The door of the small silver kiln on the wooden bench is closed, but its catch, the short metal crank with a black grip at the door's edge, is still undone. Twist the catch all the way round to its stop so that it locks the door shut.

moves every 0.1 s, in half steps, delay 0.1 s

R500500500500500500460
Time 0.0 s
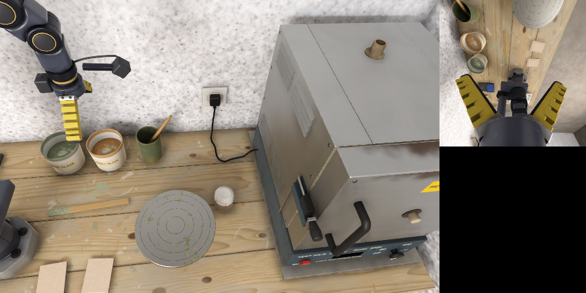C553 R440609344500600500512500401088e395554329

R511502494505504496460
R527506486511512490460
R543510478518520485460
R556514473523522481460
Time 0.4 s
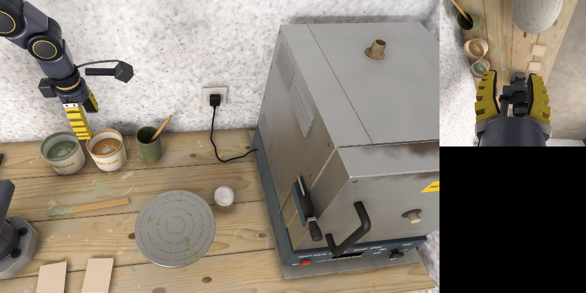C553 R446610342507599507504507400029e396554324

R561516469523524481472
R562514466523524481500
R564514466522524479500
R565514467522524479500
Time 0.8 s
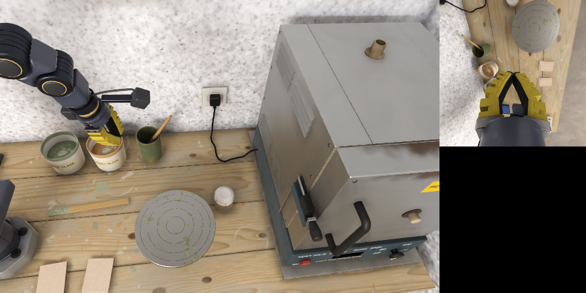C553 R459614335524595522489525404000e400557314

R564516466522524479500
R562516466524524478500
R562516466524524478500
R562514466523524481500
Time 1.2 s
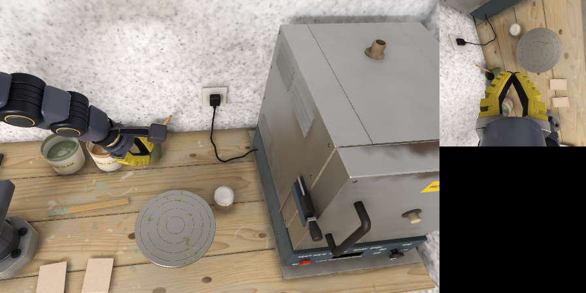C553 R473617328542585532477544413000e405562305

R562514466523524481500
R562514466522524479500
R563516464522524479500
R564516466524524478500
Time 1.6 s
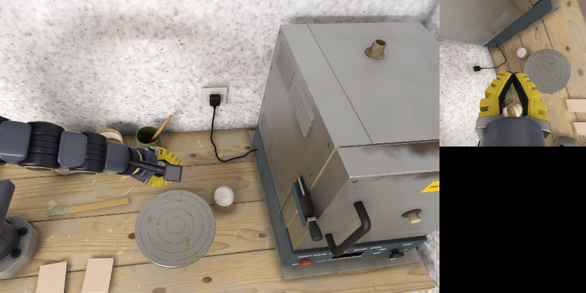C553 R487620320560571536470561427000e411569296

R563516468524524478500
R563516468522524479500
R563516468523524481500
R563514468523524481500
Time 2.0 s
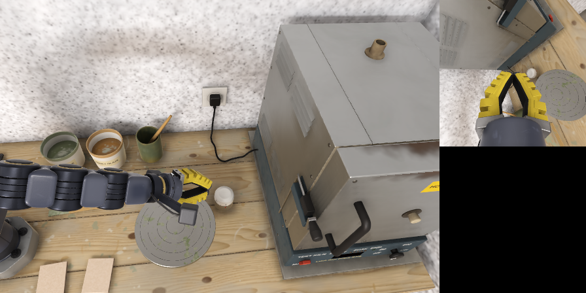C553 R501624313576555535469577445000e417580290

R565512467524524478500
R565514467524524478500
R556518473521522482500
R547514476516518486500
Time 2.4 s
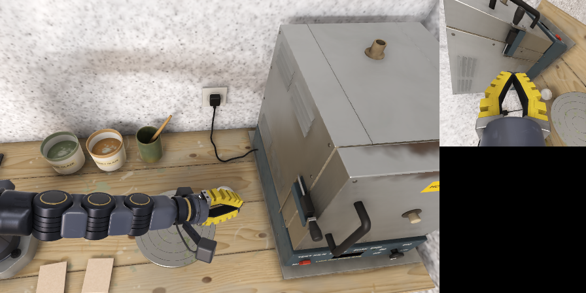C553 R515627306589537528474590464000e423594287

R542512482515516488500
R541512483515516488500
R541508483514514486500
R542508482514516486500
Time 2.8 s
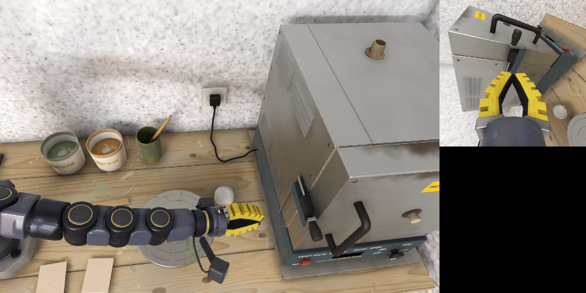C553 R524630302594526521478595477000e430602293

R545506483516518486500
R551510481519520482500
R551506481519520482500e545548552
R541502491519518482500e540544549
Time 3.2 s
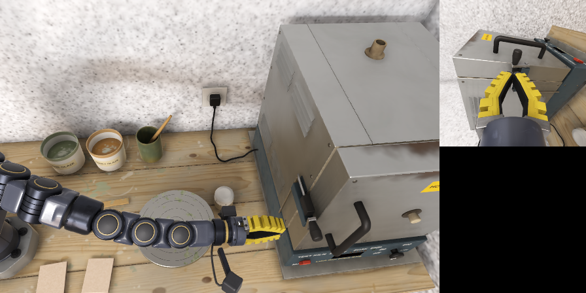C553 R534632298599514510487599492000e439611302

R529500498514514486500e528536541
R515498499508508493500
hold
hold
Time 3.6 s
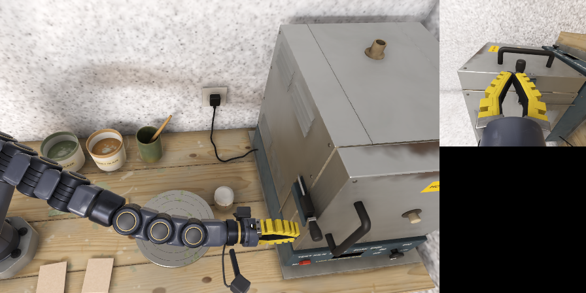C553 R538632298600507504493600499000e443616308

R515504501500498500500
R532508499501494502500
R540510500501492502500
R542506504501492502500
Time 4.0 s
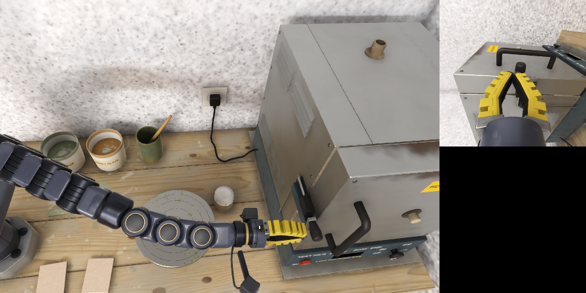C553 R544633298599508507492600499000e448617307

R541502508
R537500508
R539504507
R540512509
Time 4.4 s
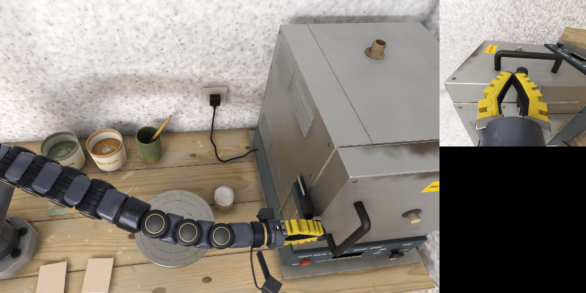C553 R551633299599508509492600499000e455620306

R536524506
R532534505
R525542505499500503500
R518548504
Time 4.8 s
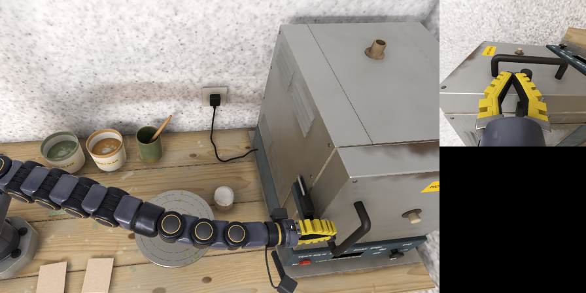C553 R557635299599507509493600500000e460626304

R511550502
R505548502
R501546502
R498540501
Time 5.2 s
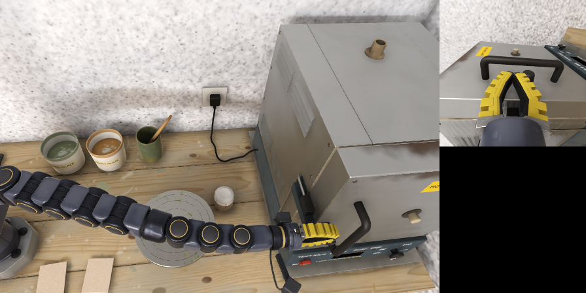C553 R559639300599506509494600500000e462632304

R498538501
R498538501
hold
hold
R496518500
